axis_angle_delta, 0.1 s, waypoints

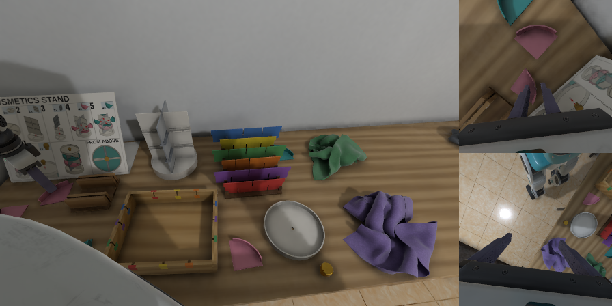R 310 -290 344, 0 0 -100, 58 81 0, 128. L 223 782 34, 0 0 -100, 7 100 0, 30. Base. Camera 143 38 584, 64 33 -69, 46 -89 0

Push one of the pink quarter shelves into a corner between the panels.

right position: 0.0 0.0 0.0; rotation: -0.12 0.06 0.99 0.2
left position: 0.0 0.0 -0.3; rotation: 0.19 -0.86 -0.47 0.1
base: 0.1 0.0 0.0
